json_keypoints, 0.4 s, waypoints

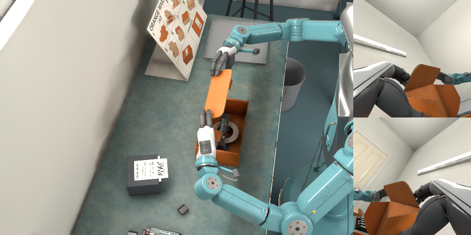R 562 -22 1013, 8 88 -46, 29 42 86, 77, tips 15 1 125, 21 94 125, 4 92 125. L 559 194 1014, 10 -88 -46, -30 42 -86, 75, tips 15 -2 125, 21 -93 126, 4 -91 125. Base. Camera 429 959 2114, 18 -57 -80, -97 -24 -5
{"right": {"points": [551.9, -128.2, 1068.1, 547.8, -42.9, 970.8, 576.0, -1.8, 1054.4], "thumb": [14.7, 0.6, 124.5], "index": [20.9, 94.4, 125.5], "middle": [4.1, 91.5, 125.5]}, "left": {"points": [546.5, 299.2, 1070.2, 544.5, 213.5, 973.7, 573.0, 173.8, 1055.1], "thumb": [15.0, -1.9, 125.0], "index": [20.7, -92.8, 125.8], "middle": [4.1, -91.0, 125.3]}, "base": [0.0, 0.0, 0.000]}

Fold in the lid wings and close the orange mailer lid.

{"right": {"points": [517.0, -127.2, 1053.9, 533.5, -32.9, 976.9, 539.1, -10.1, 1023.9], "thumb": [16.1, 29.7, 123.5], "index": [21.1, 71.9, 125.0], "middle": [4.1, 77.8, 124.5]}, "left": {"points": [511.9, 297.5, 1055.8, 530.9, 201.2, 983.6, 535.6, 183.1, 1021.1], "thumb": [16.2, -34.8, 121.5], "index": [21.0, -67.8, 123.8], "middle": [4.1, -72.8, 123.8]}, "base": [-0.1, 0.1, 0.000]}
